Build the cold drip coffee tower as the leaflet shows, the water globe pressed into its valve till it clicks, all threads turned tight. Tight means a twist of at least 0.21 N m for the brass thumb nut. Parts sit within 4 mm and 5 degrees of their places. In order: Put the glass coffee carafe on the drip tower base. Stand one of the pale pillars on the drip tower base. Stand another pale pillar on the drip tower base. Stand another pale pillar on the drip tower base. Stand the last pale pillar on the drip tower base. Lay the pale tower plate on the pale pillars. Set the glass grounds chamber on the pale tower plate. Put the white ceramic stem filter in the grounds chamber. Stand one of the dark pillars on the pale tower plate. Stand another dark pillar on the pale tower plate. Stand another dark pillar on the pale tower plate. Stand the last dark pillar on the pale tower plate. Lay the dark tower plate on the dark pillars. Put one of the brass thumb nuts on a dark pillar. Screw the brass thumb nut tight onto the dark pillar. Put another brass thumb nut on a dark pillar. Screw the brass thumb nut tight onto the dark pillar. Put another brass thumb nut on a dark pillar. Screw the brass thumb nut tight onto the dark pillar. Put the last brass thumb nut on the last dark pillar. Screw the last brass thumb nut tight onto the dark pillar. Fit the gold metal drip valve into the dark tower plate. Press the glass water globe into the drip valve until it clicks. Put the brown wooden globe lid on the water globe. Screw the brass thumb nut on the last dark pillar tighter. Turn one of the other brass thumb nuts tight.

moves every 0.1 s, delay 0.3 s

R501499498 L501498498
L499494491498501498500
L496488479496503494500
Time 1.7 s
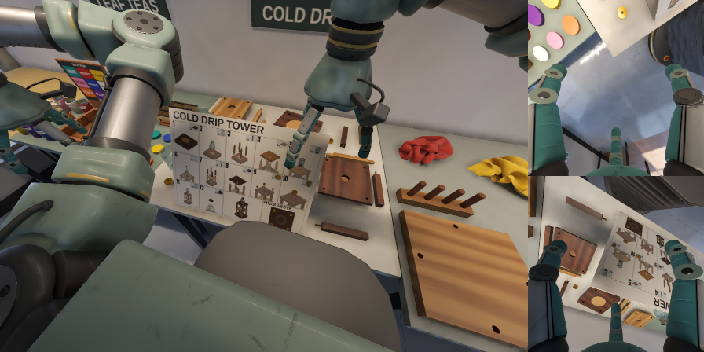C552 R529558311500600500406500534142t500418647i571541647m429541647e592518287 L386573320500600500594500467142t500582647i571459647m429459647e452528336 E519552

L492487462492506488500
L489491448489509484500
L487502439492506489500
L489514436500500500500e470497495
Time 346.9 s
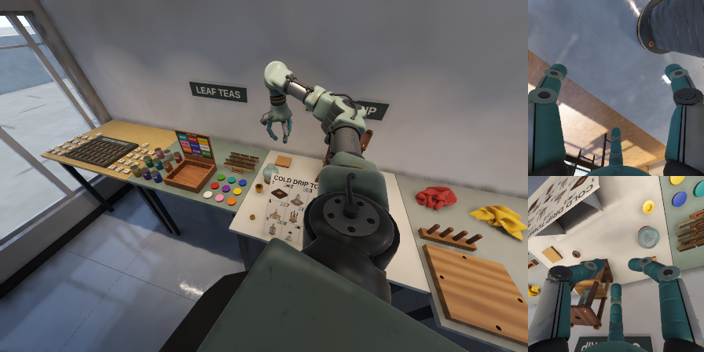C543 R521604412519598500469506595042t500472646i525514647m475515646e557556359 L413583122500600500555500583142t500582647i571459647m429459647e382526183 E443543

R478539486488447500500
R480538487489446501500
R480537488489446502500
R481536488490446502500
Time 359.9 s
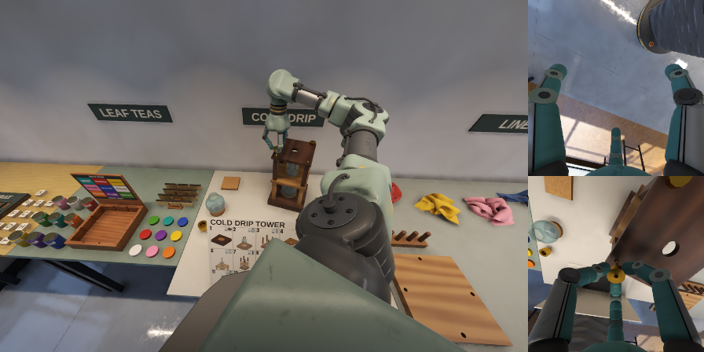C543 R515605398501600499595499469022t500482646i516509646m482510646e569557354 L413583122500600500555500583142t500582647i571459647m429459647e382526183 E443543

R501509500
R502509500501500501500m509497497
R502506499
R501503499
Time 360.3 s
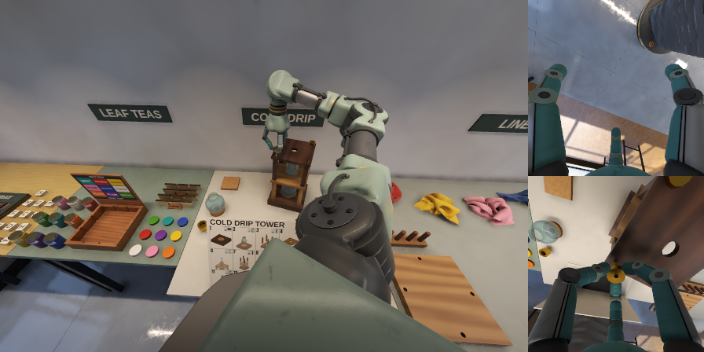C543 R515606398501600499595499469022t500482646i516509646m482510646e568557354 L413583122500600500555500583142t500582647i571459647m429459647e381526183 E443543

hold
hold
R500499498
hold
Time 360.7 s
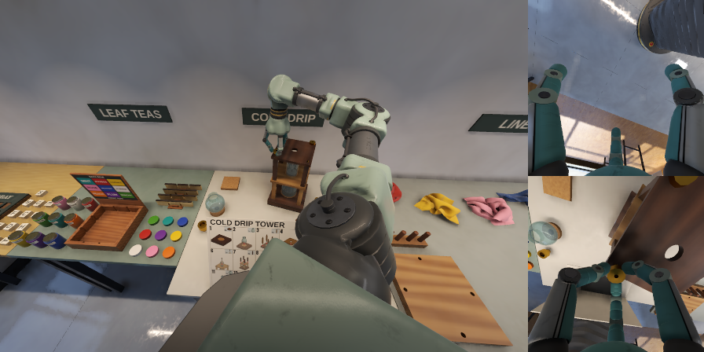C543 R515609398500600500595500469022t500482646i516509646m482511646e569557353 L413583122500600500555500583142t500582647i571459647m429459647e381526183 E443543

R501499498
hold
hold
hold
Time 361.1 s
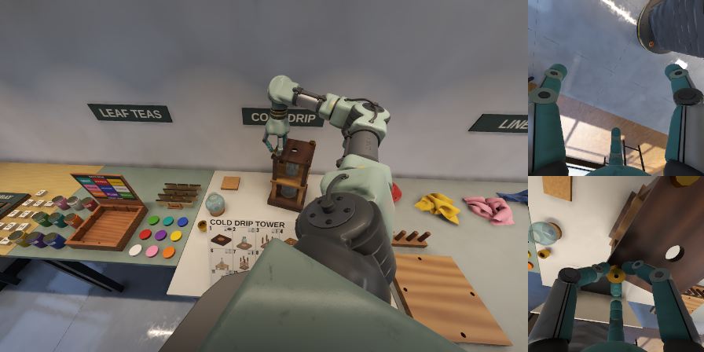C543 R515609398500600500595500469022t500482646i516509646m482511646e569557353 L413583122500600500555500583142t500582647i571459647m429459647e382526183 E443543

R500499499
R500501499
R500502499
R501504498
R501504498
hold
Ri494496497m508495496
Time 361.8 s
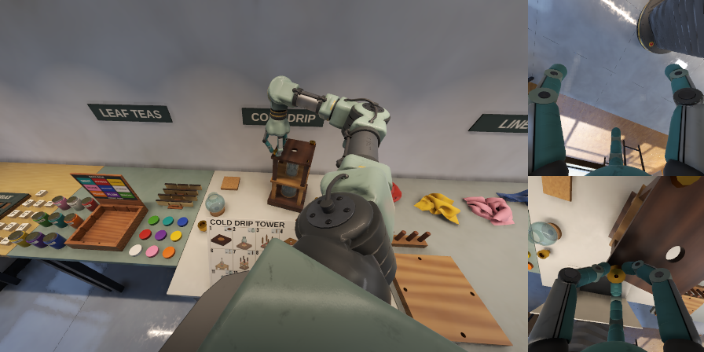C543 R515610399500600500595500469022t500482646i516509646m482511646e569557353 L413583122500600500555500583142t500582647i571459647m429459647e382526183 E443543

hold
Rt499506497i492496496m510494495
Rt499508497i490495496m511494495
Rt499508497
R500499499500513500500t499507497i491496496m510495495
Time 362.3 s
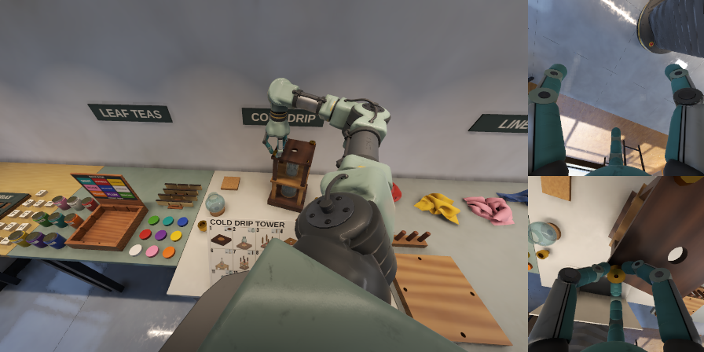C543 R515611399500600500595500469022t500482646i516509646m483510646e570557353 L413583122500600500555500583142t500582647i571459647m429459647e382526184 E443543

R501499499500536500500t499508497i490495496m511494495
R501499499500558500500
R502499499500571500500i489496495
R502499499500575500500t499507497
R502499498500577500500
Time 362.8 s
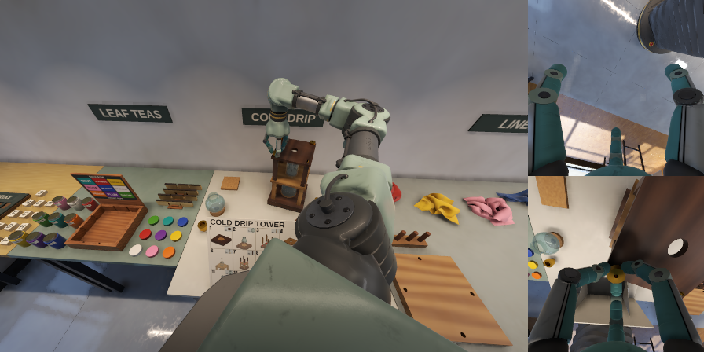C543 R515611399500600500586500449021t500482646i516508646m483511646e570557353 L413583122500600500555500583142t500582647i571459647m429459647e382526183 E443543

R502499498500577500500
R502499498500578500500
R502499498500578500500
R501498497500578500500
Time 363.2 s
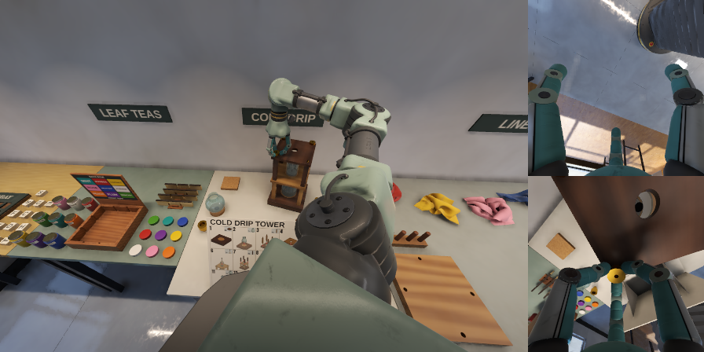C543 R516611399500600500521500402021t500482646i516508646m483511646e570557353 L413583122500600500555500583142t500582647i571459647m429459647e382526183 E443543

R501498497500578500500
R501498497500578500500i489497496m510492495
R500498498500578500500
R500498498500578500500
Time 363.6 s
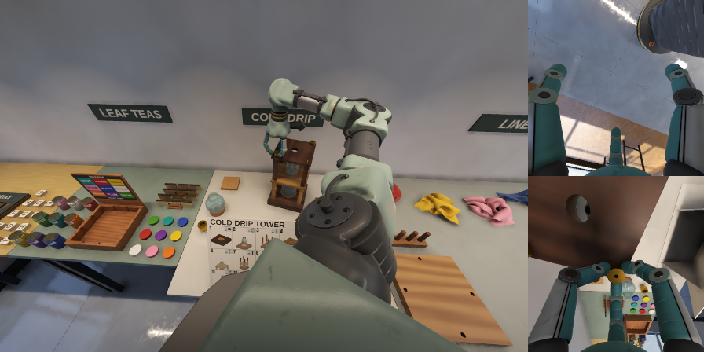C543 R516611398500600500439500421021t500482646i516508646m483511646e570557353 L413583122500600500555500583142t500582647i571459647m429459647e382526183 E443543

R500499498500578500500
R500499498500578500500
R499499498500578500500
R499499498500578500500
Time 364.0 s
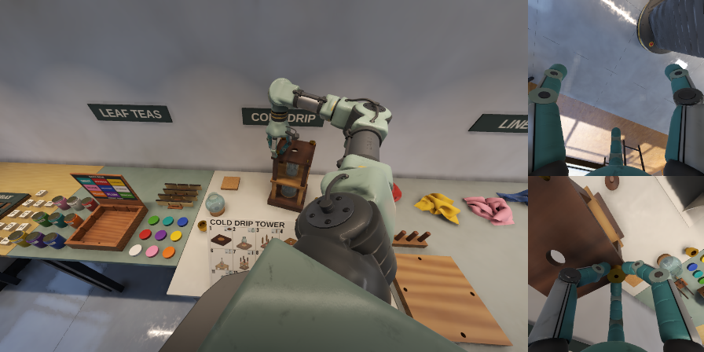C543 R516611398500600500400500496022t500482646i516509647m483510646e570556353 L413583122500600500555500583142t500582647i571459647m429459647e382526183 E443543

R499499498500578500500
R499499498500577500500
R500498499500577500500
R500498499500578500500
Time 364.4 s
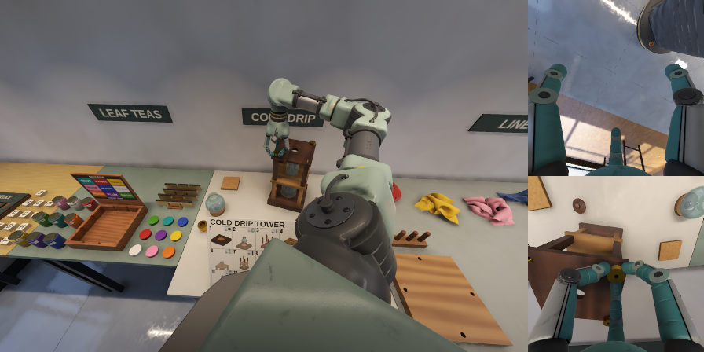C543 R515611398500600500432500573021t500482646i516509647m483510646e570557353 L413583122500600500555500583142t500582647i571459647m429459647e382526183 E443543

R500499499500578500500
R500499499501578500500
R500499500500578500500
R500498500500578500500
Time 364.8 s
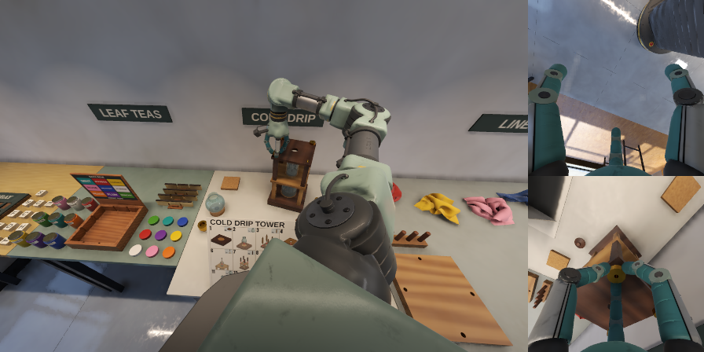C543 R515611398500600499512501599022t500482646i516509647m483510646e570557353 L413583122500600500555500583142t500582647i571459647m429459647e382526183 E443543

R500499500500565500500
R501499499500542500500
Rt499506498i491497496m509494496
Rt499504498i493498497m508495496
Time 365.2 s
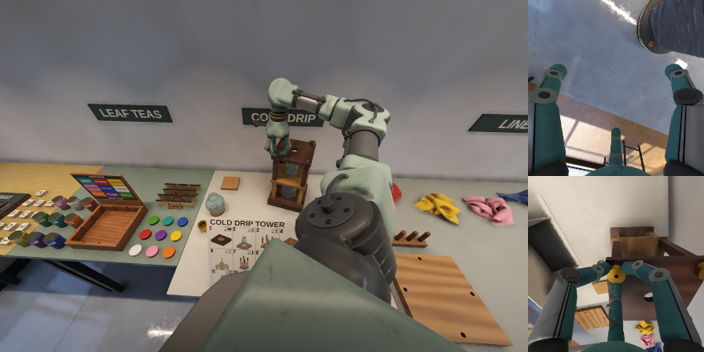C543 R515611398500600500583501556022t500482646i516509647m483510646e569557353 L413583122500600500555500583142t500582647i571459647m429459647e382526183 E443543

Rm508494496
hold
Rt500504499i494499498m506496497
R500498498500499499500t500501499i498500499m502499499
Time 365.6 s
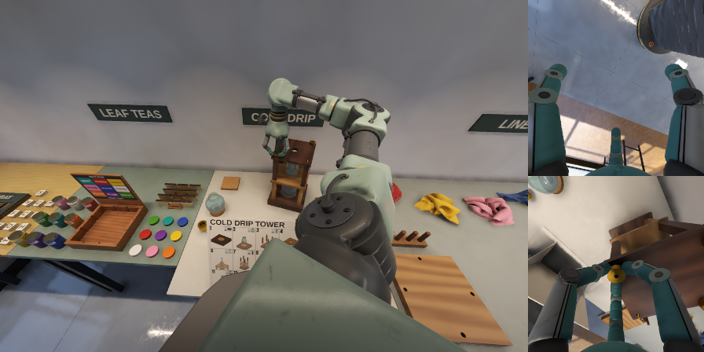C543 R515611398500600500595501532022t500482646i516509647m483510646e570557353 L413583122500600500555500583142t500582647i571459647m429459647e382526183 E443543

R500498498500498499500t500499500i501500500m499501500
R501498498500498500500t500498500i502501500m498501500
R502498498500494500500t500497500i503502500m497501500
R502498498500474500500t500496500i503502500m496502500
R502498498500451500500i503502500m498501500
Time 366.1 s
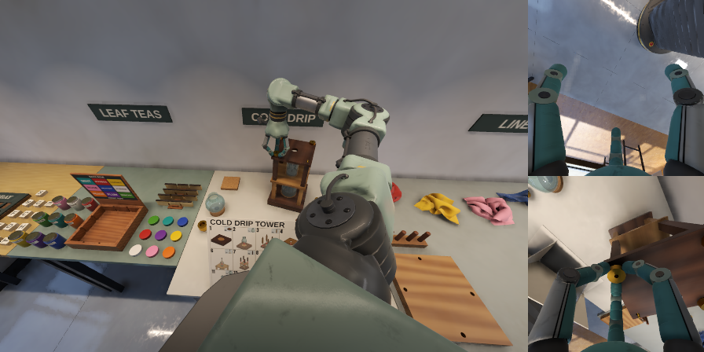C543 R515611398500600500594500533025t500481646i517510647m481511646e569557353 L413583122500600500555500583142t500582647i571459647m429459647e382526183 E443543

R501498498500433500500t500497500i503502500
R501498499500425500500t500498500
R501498499500422500500
R500498499500421500500
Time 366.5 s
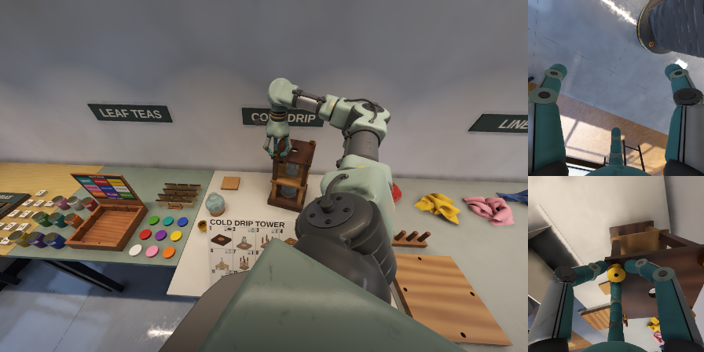C543 R515611398500600500579500561032t500477646i521512647m478513646e570557353 L413583122500600500555500583142t500582647i571459647m429459647e382526183 E443543

R500498499500420500500m500500501
R500499498500420500500
R501499498500420500500
R501499498500421500500
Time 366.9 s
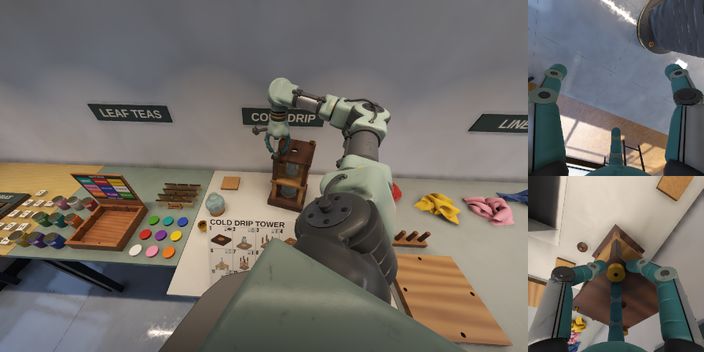C543 R515611398500600500505500600034t500475646i522513647m478513646e570557353 L413583122500600500555500583142t500582647i571459647m429459647e382526183 E443543

R501498499500421500500
R501498499500421500500
R501498499500420500500
R501499498500420500500
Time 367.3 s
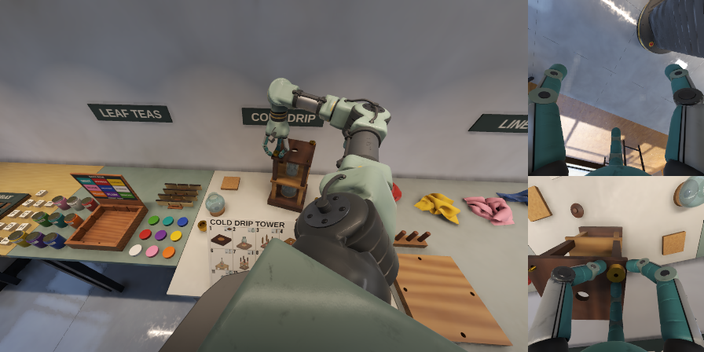C543 R515611398500600500425500566034t500475646i522513647m478513647e570557353 L413583122500600500555500583142t500582647i571459647m429459647e382526183 E443543

R500499499500420500500
R500499499500421500500
R500499499500421500500
R501498498500421500500
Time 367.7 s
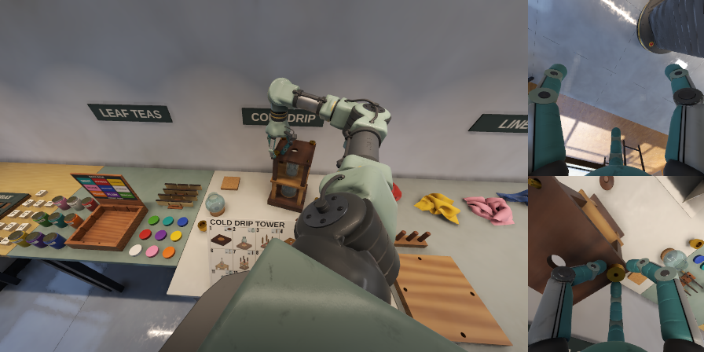C543 R515611398500600500401500484034t500475646i522513647m478513647e570557353 L413583122500600500555500583142t500582647i571459647m429459647e382526183 E443543

R501498498500421500500
R501498498500420500500
R501498498500420500500
R500498498500420500500
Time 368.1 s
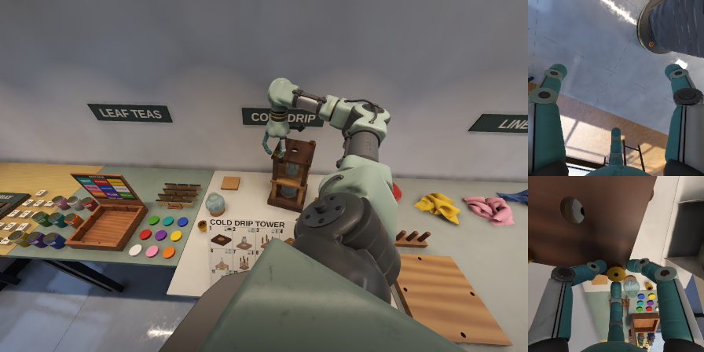C543 R515611398500600500450500414034t500475646i522513647m478513647e570557353 L413583122500600500555500583142t500582647i571459647m429459647e382526183 E443543

R500499498500421500500
R500499499500421500500t500503501i496498500m504497500
R501499499500421501500t500504501i495497500m505497500
R501499499500425500500t500505500m505497500
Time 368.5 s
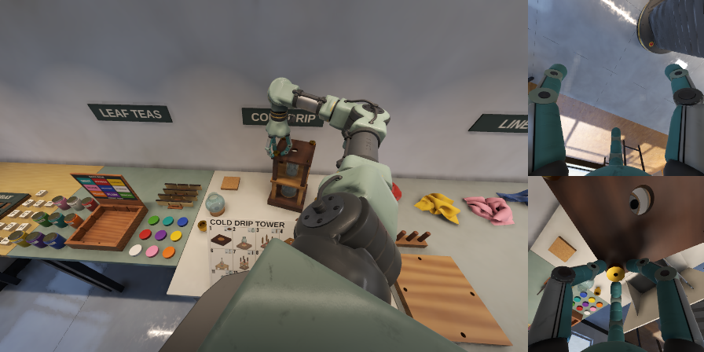C543 R515611398500600500536500407034t500475646i522513647m478513647e570558353 L413583122500600500555500583142t500582647i571459647m429459647e382526183 E443543

R501498498500446500500t500506500i495497500m505497500
Rt500504500i495497500m505497500
Rt500502499i498499499m503499499
R501499499500501500500t500504497i494496496m507497496
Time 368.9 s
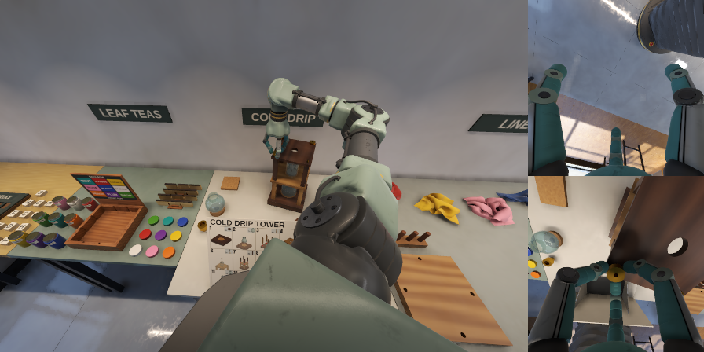C543 R515611398500600500594500466025t500479647i518510647m482510647e569558353 L413583122500600500555500583142t500582647i571459647m429459647e382526183 E443543

R501499499500525500500t500508496i490494494m511495494
R501499499501549500500t500509496i488493494m513494494
R501498498501567500500m512495494
R501498498501575500500m511494494
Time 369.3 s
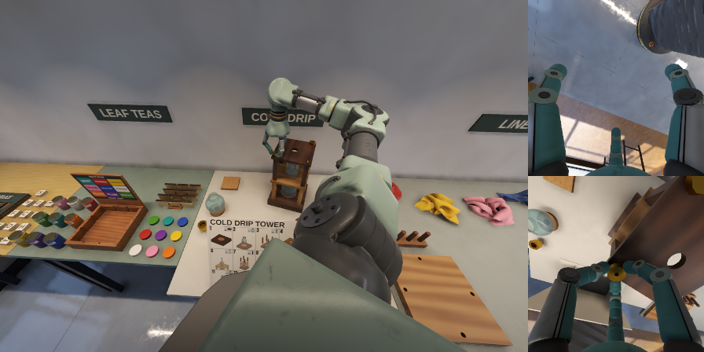C543 R515611398500600499598499479023t500481647i517510647m484509647e569558353 L413583122500600500555500583142t500582647i571459647m429459647e382526183 E443543

R501498498500578500500
R501498499500579501500
R501498499500580500500
R501498498500580500500
